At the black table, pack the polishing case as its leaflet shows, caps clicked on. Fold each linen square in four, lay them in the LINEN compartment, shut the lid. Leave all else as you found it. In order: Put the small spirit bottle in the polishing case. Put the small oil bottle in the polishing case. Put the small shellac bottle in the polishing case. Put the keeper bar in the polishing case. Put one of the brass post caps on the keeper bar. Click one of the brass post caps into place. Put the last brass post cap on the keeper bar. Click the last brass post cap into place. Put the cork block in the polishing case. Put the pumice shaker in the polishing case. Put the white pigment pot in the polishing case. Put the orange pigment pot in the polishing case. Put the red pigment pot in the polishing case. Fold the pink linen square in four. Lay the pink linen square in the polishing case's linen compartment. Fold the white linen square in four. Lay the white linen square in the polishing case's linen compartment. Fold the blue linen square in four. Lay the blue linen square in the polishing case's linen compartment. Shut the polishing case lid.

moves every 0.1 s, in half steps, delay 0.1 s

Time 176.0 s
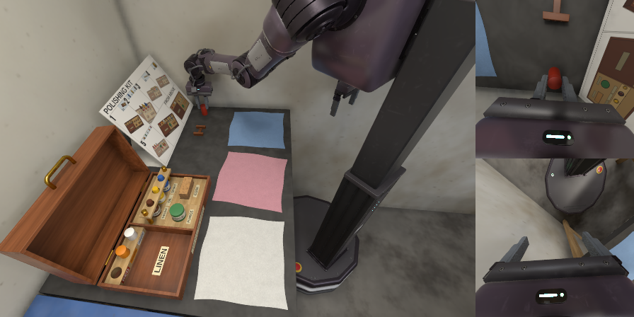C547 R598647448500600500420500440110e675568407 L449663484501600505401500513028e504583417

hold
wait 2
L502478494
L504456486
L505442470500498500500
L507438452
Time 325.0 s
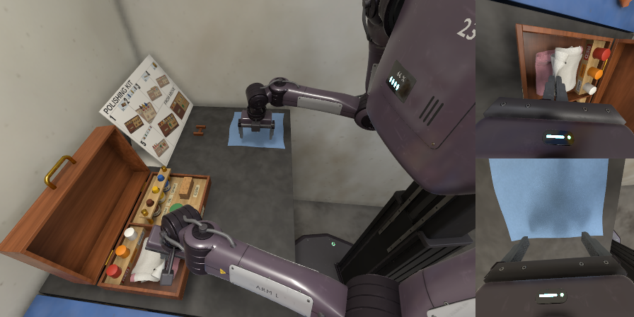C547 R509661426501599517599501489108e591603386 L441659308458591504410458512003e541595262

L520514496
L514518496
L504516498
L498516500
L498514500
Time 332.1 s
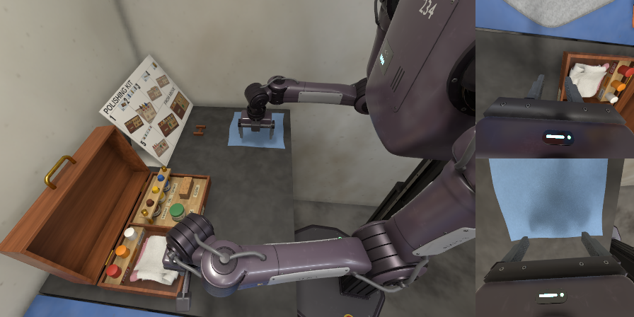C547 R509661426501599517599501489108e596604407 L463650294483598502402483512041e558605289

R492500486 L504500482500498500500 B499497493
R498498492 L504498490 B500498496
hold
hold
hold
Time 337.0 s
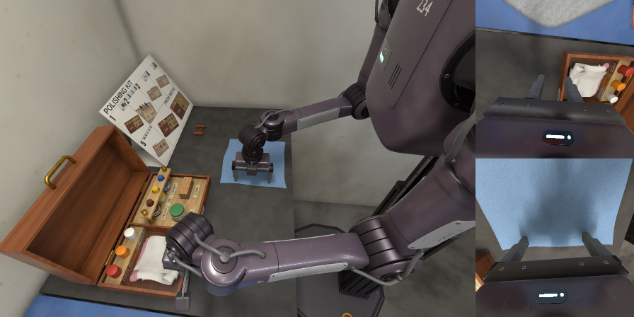C547 R503671378500600503599500489110e588605402 L463650294483599502402483512041e558605291

R497502446494498502500
R497502448
R497502446494500500500
R495502446
R497502448494500500500
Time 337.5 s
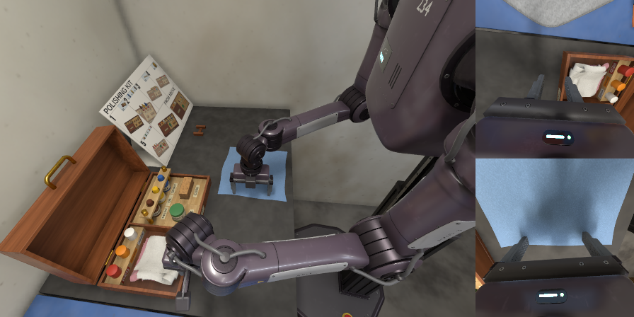C547 R501671364500600498599500489110e584605398 L463650294483599502402483512041e558605291

R497500448
R497500448494498500500
R497500448494498500500
R497500448494500500500
R497500454
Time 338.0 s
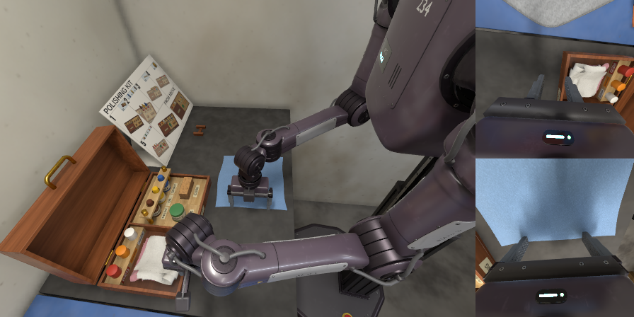C547 R500671351500600494599500489110e580605394 L463650294483599502402483512041e558605291

R497498462496498500500
R499498472496498500500
R500500480
hold
R502500498
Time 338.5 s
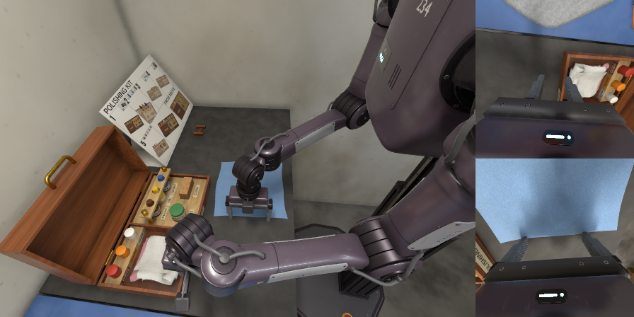C547 R499671341499600492599500490110e577604390 L463650294483599502402483512041e558605291

R502500502498500500500
hold
hold
R500486506500500500494 L508500516
R496472512 L517504532500500498500
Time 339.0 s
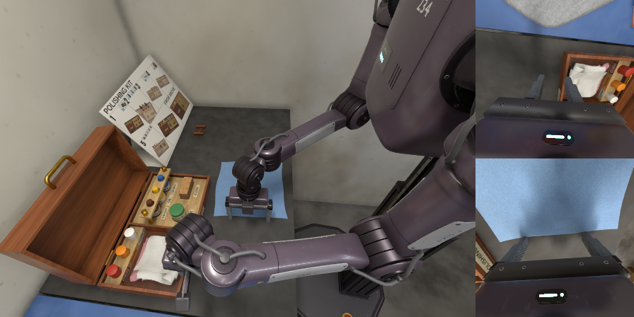C547 R498671341499600491599500490110e577604390 L463650294483599502402483512041e558605291

R490466526500500500492 L525508548498500496500
R485470542502500500500 L529510561498500496500
R479482560502498500492 L525512568500500494500
R475492570504498498500 L519514570500498492500
R473498572504498498492 L513516572500498492500
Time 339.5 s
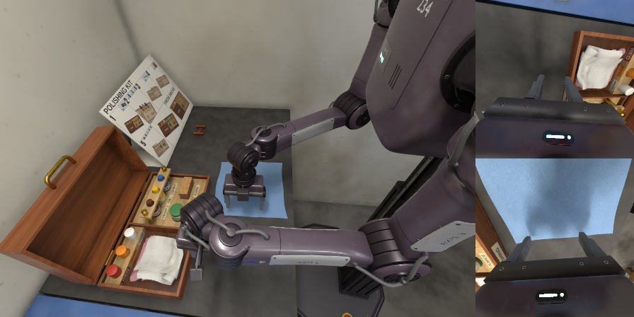C547 R494664352500600492600500491096e577604391 L469653309487599501402487512041e560605290

R471498573504498498500 L511516570500498494500
R473498570504498498492 L509516570500496494500
R475498570 L509514572500496492500
R475498570504498500492 L509514572500498492500
R475498570 L509514574500498492500
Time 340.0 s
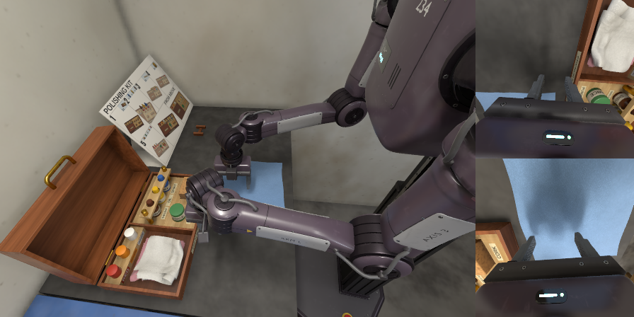C547 R487664369502600495600498492080e573603393 L471658327494600500401494510041e555605292

R473498568504498500492 L509516572500498492500
R473498568504498498500 L509516570500498494500
R477498562504500498492 L509514562500498494500
R481498552 L507510554500498494500
R487498538502500500492 L507506542
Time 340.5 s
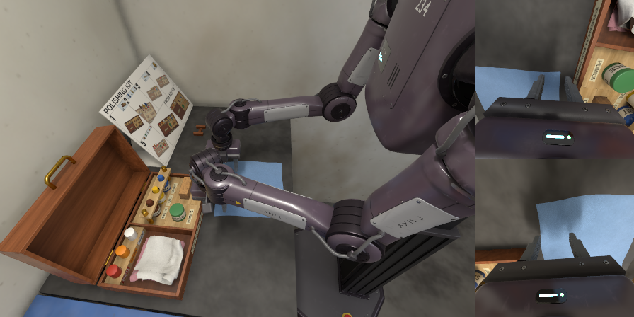C547 R479664390503600498600497493056e565602398 L473663347502600499400502507041e546602300

R490496526502498500500 L507504528500498498500
R498498514502498500495 L504502512
hold
R502498498
hold
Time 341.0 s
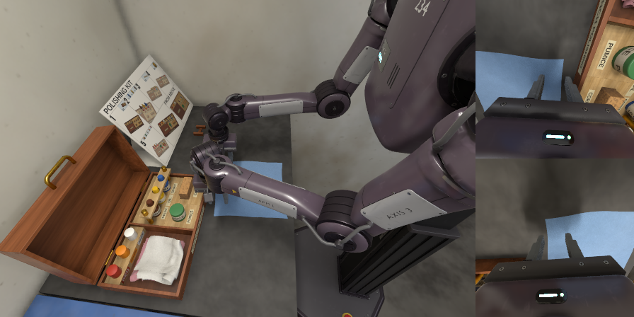C547 R477664395504600499600496494042e564601400 L474664353503600499400504506041e544601302

L502500498
R502504500 L502504500
R502510500 L502510500
R502514500 L502516498
R502518500 L502520498
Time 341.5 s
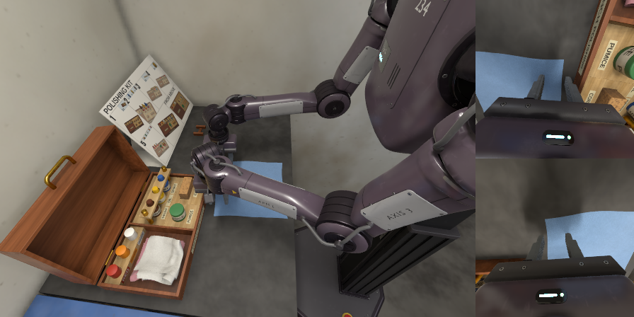C547 R477666395503600500600497494042e564601400 L474665353503600499400504506041e544601301

R502522500 L502522498
R502520498 L502522498
R502514498 L502516498
R502508498 L502508500
L502502500
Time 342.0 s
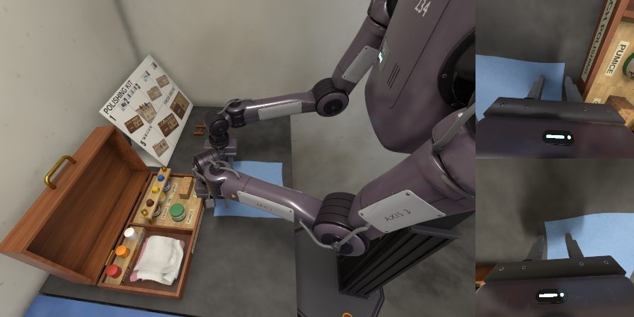C547 R477670395504600500600496494042e563601402 L474671353504600499400504506041e543601300

hold
R502498500
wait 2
R502500500 L502502500
R502502500 L502504500
L502504498
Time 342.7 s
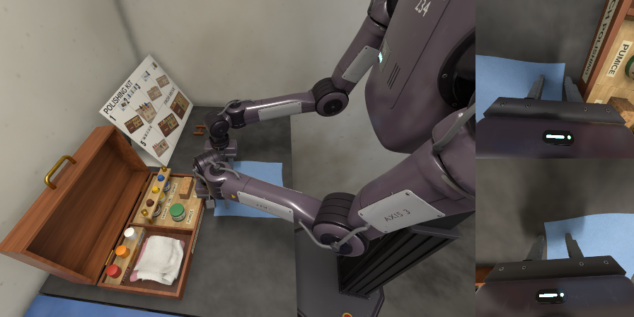C547 R477671395503600500600496494042e563601402 L474672353503600499400503506041e542601300

R502502500 L502506498
hold
R502502500 L502504498
R500504500
R502504500500500500495 L502504498500500498496
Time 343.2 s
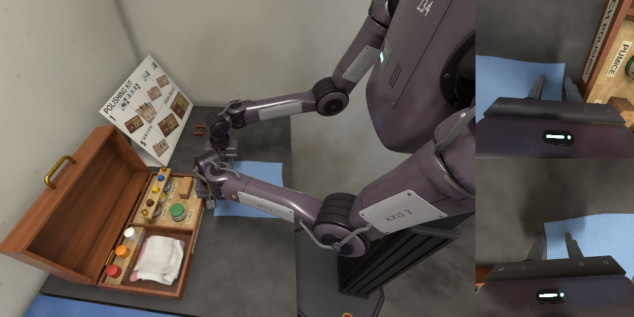C547 R477672395503600500600497494042e563600402 L474672353503600499400503506041e542601300

R504504500 L504504498
R506504500500500498492 L506504498500500498492
R508502500 L508506498
R512504498500500498492 L510504498
R514504498 L514504498500500498492
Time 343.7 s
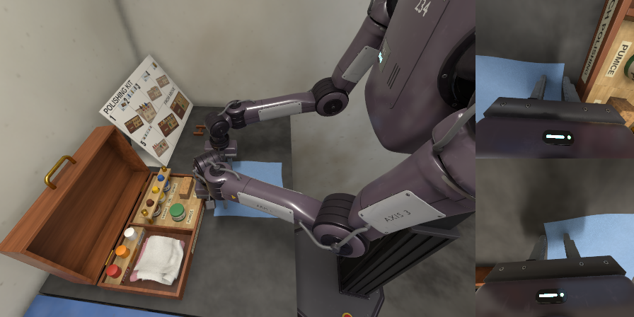C547 R477672395503600500600497494028e563601402 L474672353503600500400503506034e543601300

R514504498500500498493 L516504498
R512504500 L514504498500500498494
R510504500500500500495 L510504500
R510504500 L508504500500500500495
R508502500500500500495 L510506498
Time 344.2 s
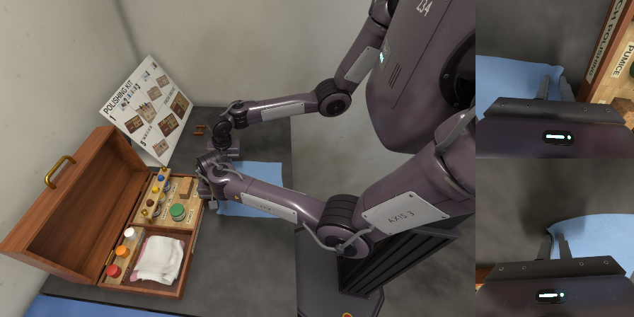C547 R479672394503600500600497494015e565601402 L476672353503600500400503506017e544602300

R510504500 L508506498500500500495
R506504500500500500497 L510506498
R510504500 L508506500498500498496
R510504500500500500497 L510506498
R510504500 L512506498500500500497
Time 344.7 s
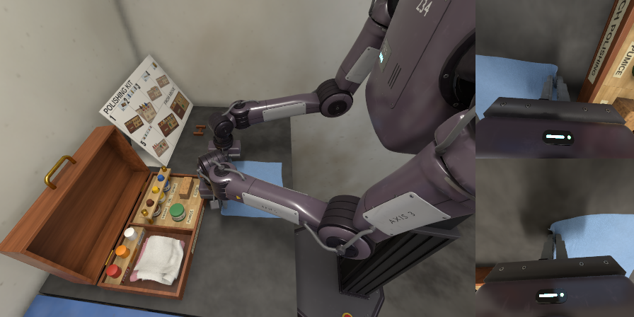C547 R480672394503600500600497494002e566602402 L477672353503600499400503506008e545602299

R512504500 L514506498
L512508498500500498497
R508502500 L506506498
hold
R504504500
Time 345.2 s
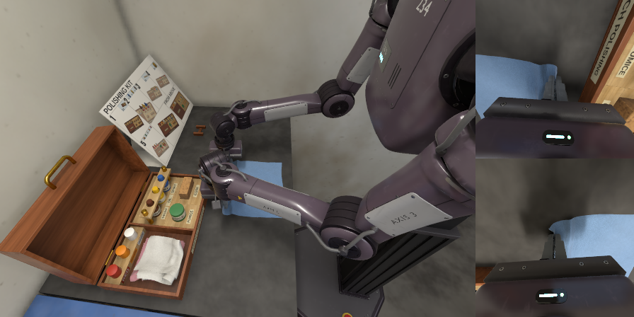C547 R481672394503600500600497494002e567602402 L478671353503600500400503506002e546602299

L506506498
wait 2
R504500500 L506502498
R504498500 L506500498
hold
R504498500
hold
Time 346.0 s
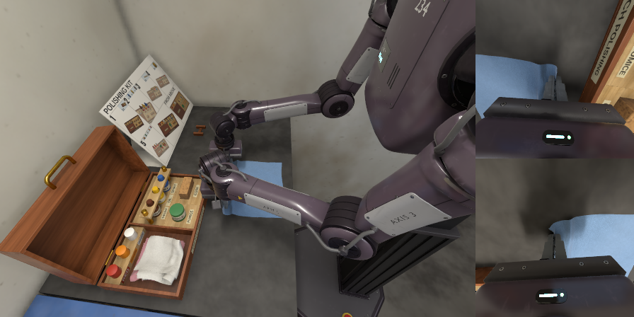C547 R481672394503600500600497494002e568602402 L478671353504600500400504506002e546602299

hold
hold
R504490500 L506490498500500502500
R508478500500500504500 L508478498500500504500
R514466500500500506500 L512468498500502508500
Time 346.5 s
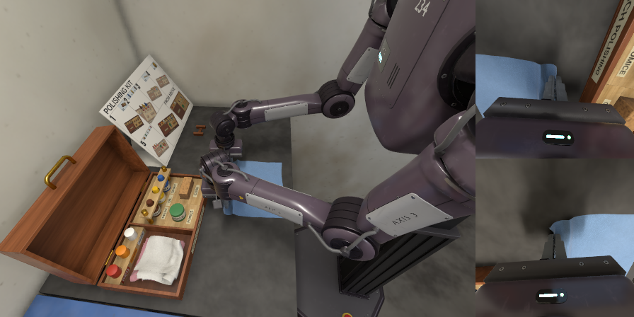C547 R482669394502600499600498494002e569603401 L479669353502600500400502506002e548603298

R518460500502500506500 L518462498500502508500
R524460498502500506500 L524460498498500508500
R528464497500500506500 L528462497500500506500
R532468497500500506500 L534468497500500506500
R536472497500500506500 L538472497500500506500
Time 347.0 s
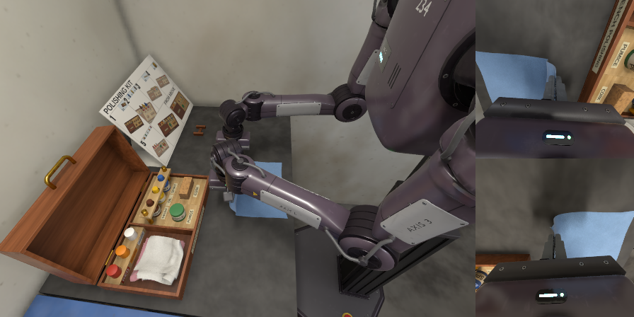C547 R488659394496600500600504494002e579605398 L486659352495600500400495507002e556605294

R540476497500500506500 L540476497500500506500
R542480497500500508500 L542480497500500506500
R544484497502500508500 L544484495500500508500
R546488497502500508500 L544488495500500508500
R546494497500500508500 L546494495500500508500
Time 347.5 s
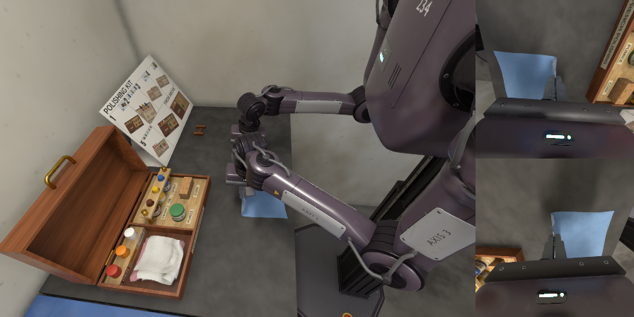C547 R500654393489599501599511494002e594605398 L497654351488599500401488506002e563605285

R546498497500500508500 L546498497500500508500
R546502497500500508500 L546502497500500508500
R544506497500500508500 L546504497500500508500
R544510497500500508500 L544510497500500508500
R544514497500500506500 L542516497500500506500
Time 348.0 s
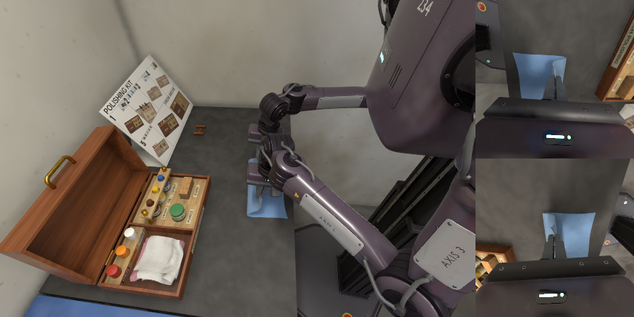C547 R511655392482598501598518494002e607603404 L508655351481598500402481506002e562604274

R540520497500500506500 L540520497502500506500
R536524497500500506500 L538524497502500506500
R532530497500500506500 L534530497500500506500
R528534497500500506500 L530534497500500504500
R522534500500500504500 L522534496500500502500
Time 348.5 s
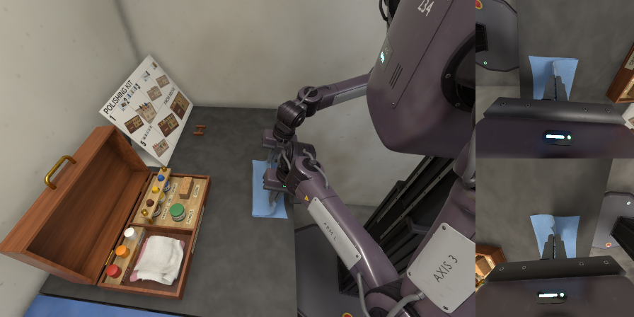C547 R521663392476597502597524494002e616595425 L519663350475597501403475506002e551599262

R516532500 L516532498500500502500
R512524498500500502500 L510524498
R508516498 L506516498
L504508498
R502502500
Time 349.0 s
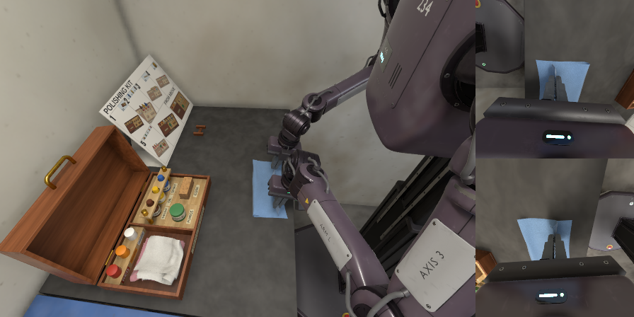C547 R524669392475597501597525494002e615593431 L521669350474597501404474506002e547598262

hold
hold
R500498502 L502500498
L502500496
R502498502 L502498496500500502500
R502498500500500500524 L500498496500500502524
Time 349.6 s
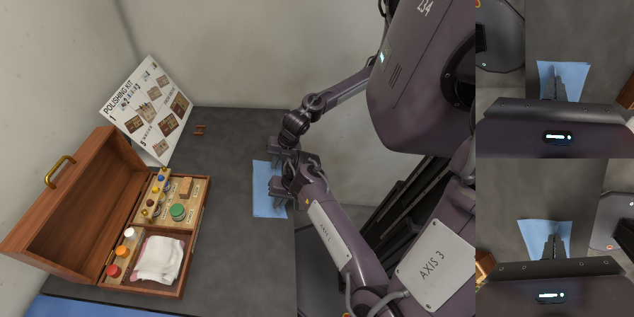C547 R524669392475597501597525494002e615593431 L521669350474597501404474506002e547598262

R502500500 L500502496
R502504500 L502504496
L502502498
L504500500
R508498498 L508500500
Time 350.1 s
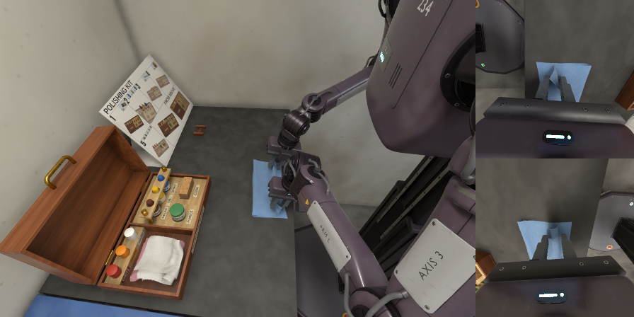C547 R524669392475597501597525494026e615593431 L521669349474596501404474506026e546597261

R514498498 L514498500
R520498498 L518498498
R522498498 L522500498
R524500498 L524500498
R524500498 L524498498
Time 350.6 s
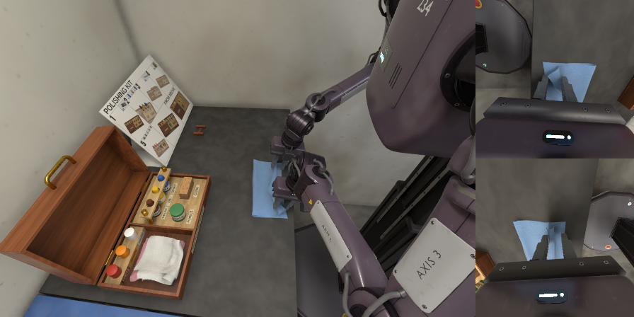C547 R527669392475597501597525494026e617591433 L525669349474596501404474506026e545597261

R524500498 L524498498
R524500498 L524500498
R526500496 L524500498
R522496498 L522496498
R516486498 L516488498
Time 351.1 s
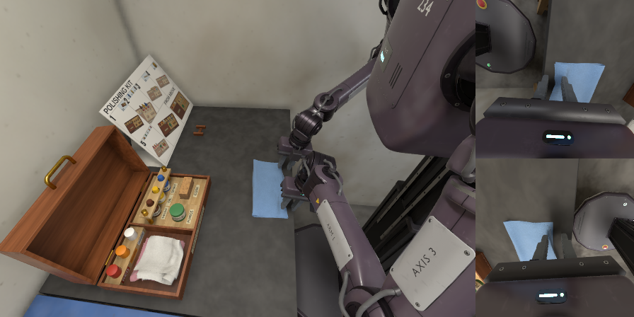C547 R534669392475597501597525494026e619587438 L531669349474596501404474506026e543596260

R510476498 L510478498
R504468500 L506466498
R500464500502502500500 L502464498
R498476500500508500500 L496476490500494498500
R496492500498514498503 L492492480502486498503
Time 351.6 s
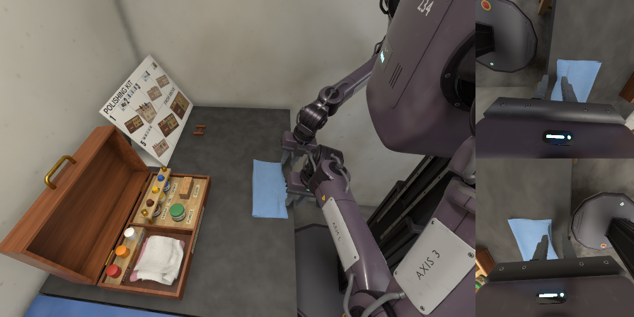C547 R536662392475597502596526493026e622585438 L533662348474596501404474506026e546596258

R494498502496522496500 L485498468504476498500
R490498502496530496500 L479498460504470496500
R490498502496532496500 L477498456504468496500
R488498502496532496500 L477496456504468496500
R488500504494532496500 L477498458504468496500
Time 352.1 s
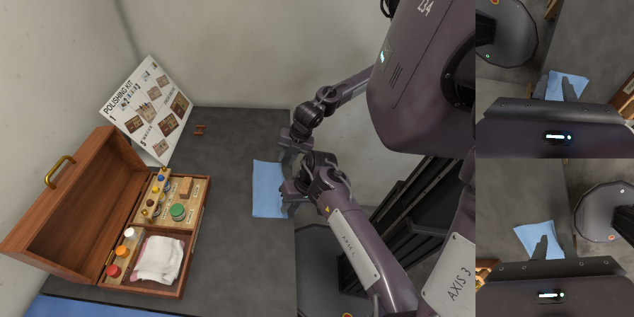C547 R533662393478598504593522471029e624589430 L528662340477597498404477483029e553595253

R488498504494532496503 L479498458504468496503
R490498504496532494500 L477496458504468498500
R488498504496532496500 L477496458504468498500
R488498502496532496500 L477498458504468496500
R490498504496532496500 L479498458504468496500
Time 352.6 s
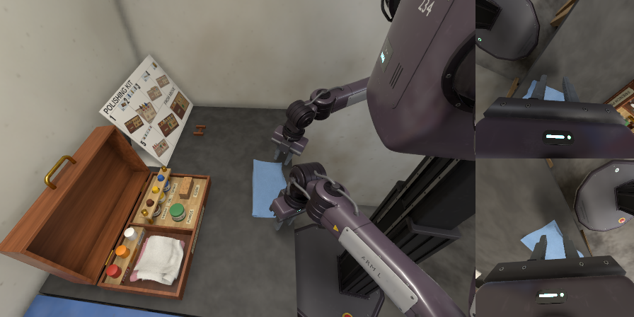C547 R529661394484599504579515441032e623595416 L521661327483598496414483451032e573594250

R490498504496532496500 L479498458504468496500
R490498504494532496504 L477496458504468496503
R488498504494532496500 L477496458502468496500
R490500502496532494505 L477498458502468496505
R488498502496532494500 L477498458504468496500
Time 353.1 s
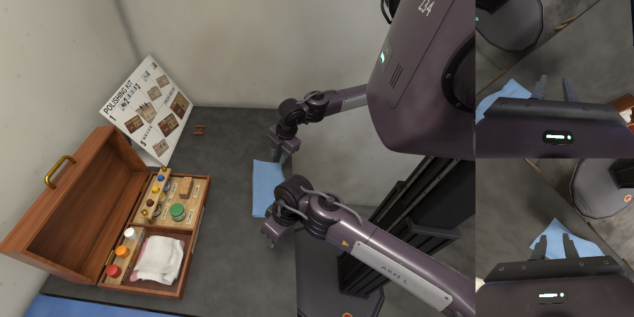C547 R526661395489599503560509421032e621598408 L515660317488599495430488429032e586595257

R488498504496532496506 L479498458504468498506
R490498504496532496500 L479496458502466498500
R490498502494530496500 L479496458502468496500
R488498502494530496500 L477498460504468496500
R488498502496532496503 L477498460504468496500
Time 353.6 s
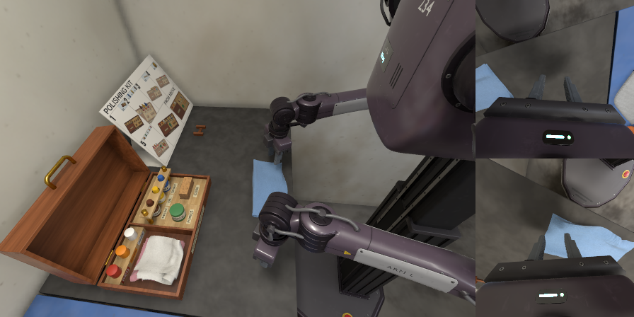C547 R523661396495600501531502405038e615601401 L508660304494600496458494410038e595598274

R490498502496532496500 L477496458504468496503
R490498504496532496500 L479496460504468496500
R490498502496528496500 L483498464502472496500
R492498502496524496500 L483498468502476498500
R494498502496520498500 L488498476502480498500
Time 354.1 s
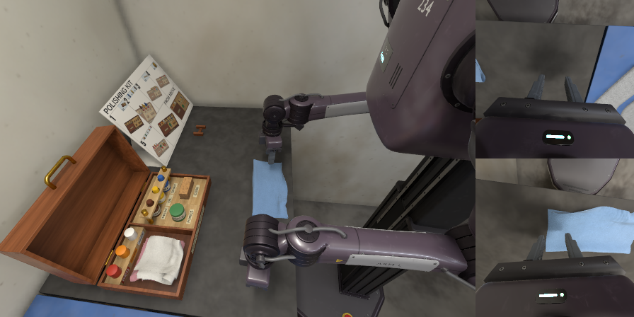C547 R520661396499600498505498400041e610602398 L503660295499600499483498401041e593600284

R498500500498512498500 L492496484502486498500
R500500500500506498500 L498498492500494500500
R500498500500502500500
hold
R502498500 L502498500
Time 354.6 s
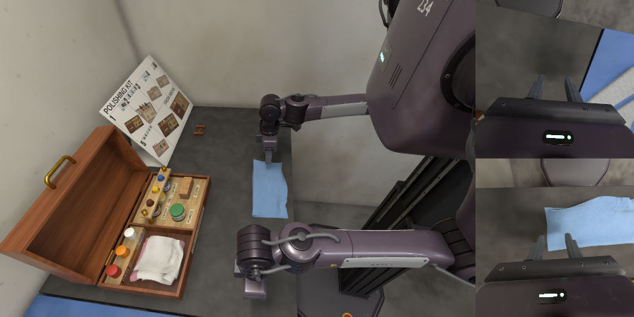C547 R518661397500600496494496400041e608603396 L500659291500600500494500400041e591601288

R502500500
R502506502
R502514502
R500522502
R500528504500500502500
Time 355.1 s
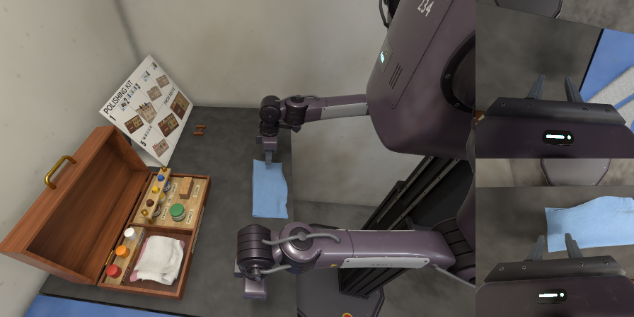C547 R518663397500600496494496400041e608603396 L500659291500600500494500400041e591601287

R500530504
R502530502
R502522500
R502512500
R502504500
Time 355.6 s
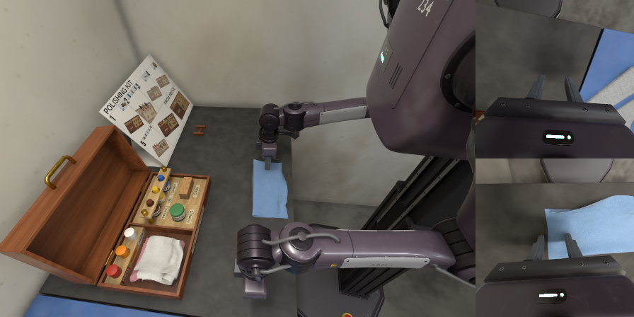C547 R518670397500600496494496400041e608603394 L500659291500600500494500400041e591601287

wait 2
R502500500
R502502500
R502504500
R500504500
R500504500
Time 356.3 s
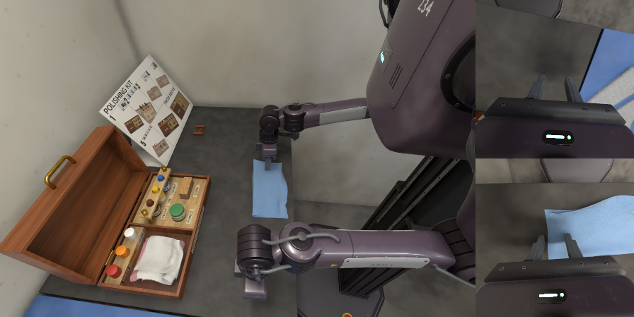C547 R518671397500600496494496400041e608603394 L500659291500600500494500400041e591601287

R500506500
R500504500
hold
R500504498498498500496
hold
R500504494498500502492
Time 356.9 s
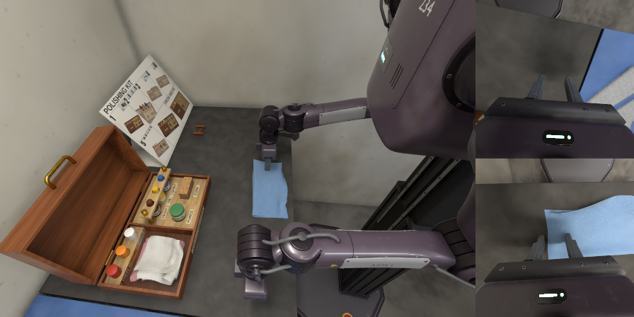C547 R518672397500600496494496400041e607603394 L500659291500600500494500400041e591601287

R500504492
R502504490498498500492
R502502488
R502502490498498500493
R502502490
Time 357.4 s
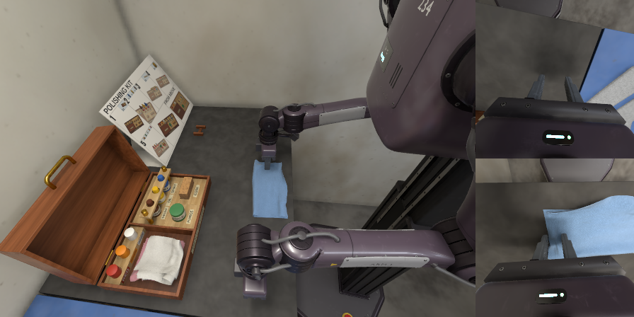C547 R518672396500600496494496400027e607603395 L500659291500600500494500400041e591601287

R504504494500500500495
R504504494
R504504496500500500495
R504504494
R504504494500500500496
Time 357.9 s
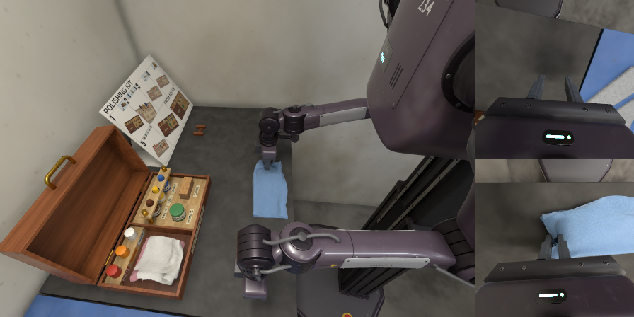C547 R518672395499600496495496400011e607603395 L500659291500600500494500400041e591601287

R504504494
R502504494500500500497
R502504492
R502504494500500500497
R502502496
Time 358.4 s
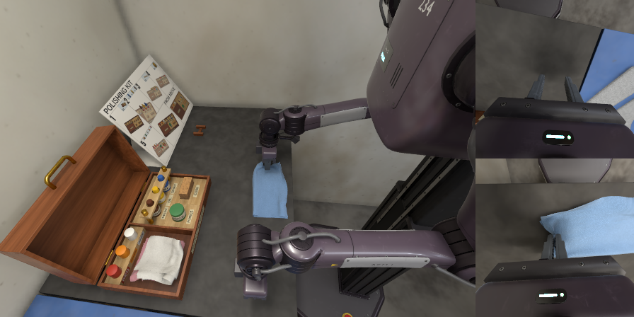C547 R518671394499600496494496400004e607603395 L500659291500600500494500400041e591601287

hold
R502504496
hold
hold
R502498498
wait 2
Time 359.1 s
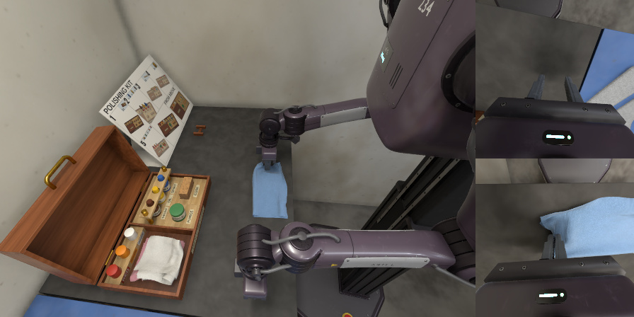C547 R518671393500600496494496400003e607603395 L500659291500600500494500400041e591601287

hold
hold
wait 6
R502490498502500502500
R502480494504500504500
R502468490508500506500
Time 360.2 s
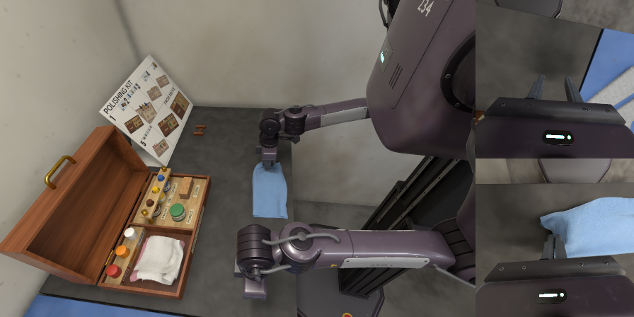C547 R518670393499600497495497400003e608603397 L500659291500600500494500400041e591601287

R500460486510500506500
R500460478508500506500
R501464470506500506500
R499468466506502506500
R499472462506502504500
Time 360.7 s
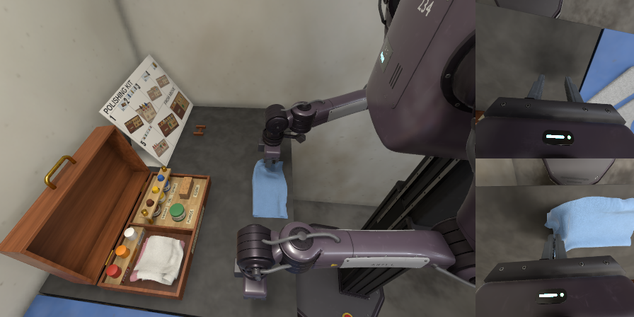C547 R517660387493600505494504400003e607602412 L500659291500600500494500400041e591601287

R499476460506500504500
R499480458506500502500
R499484456506500502500
R499488456508500500500
R501492454508500500500
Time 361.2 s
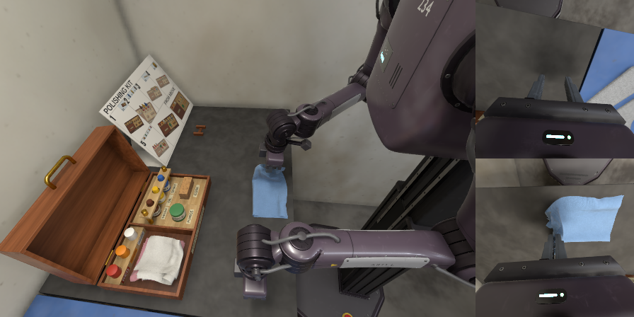C547 R517655377490599511493510401003e597602420 L500659291500600500494500400041e591601287

R499496452508502500500
R499502454508502500500
R499504456506500498500
R501510456506500496500
R501514456506500496500
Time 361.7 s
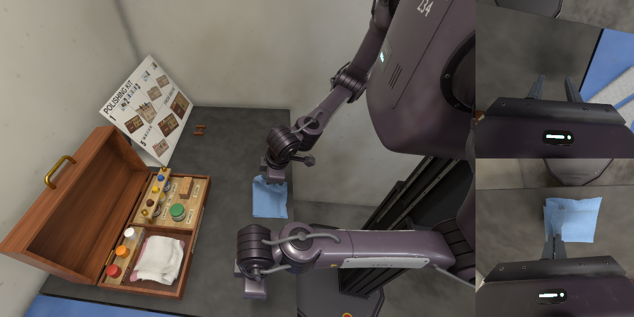C547 R516655363492598519493518402003e581603417 L500659291500600500494500400041e591601287

R499518458506500496500
R499522462506500496500
R501528468504500494500
R501534472504500494500
R502534480502500494500
